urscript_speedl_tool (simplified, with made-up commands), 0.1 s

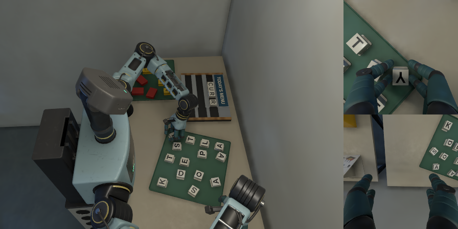R 183 860 245, 0 100 0, -8 0 100, 112, tips 19 -66 131, 19 66 131, -19 66 131, -19 -66 131. L 2 1130 726, -33 93 -17, -47 0 88, 27, tips 19 22 131, 19 -21 131, -19 -25 131, -19 24 131. Base. Camera 1162, 0 80 60, 100 0 0

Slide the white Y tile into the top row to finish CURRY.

right: speedl(in_tool([0.000, 0.000, 0.000, 0.00, 0.00, 0.00]), a=5)
right: rq_move(0)
right: set_thumb([0.000, 0.000, 0.000])
right: set_index([0.000, 0.000, 0.000])
right: set_middle([0.000, 0.000, 0.000])
right: set_ring([0.000, 0.000, 0.000])
left: speedl(in_tool([0.006, 0.001, -0.016, 0.00, 0.00, 0.00]), a=5)
left: rq_move(223)
left: set_thumb([0.000, -0.019, -0.002])
left: set_index([0.000, 0.026, -0.002])
left: set_middle([0.000, 0.022, -0.001])
left: set_ring([0.000, -0.022, -0.001])
set_base([0.000, 0.000, 0.00])
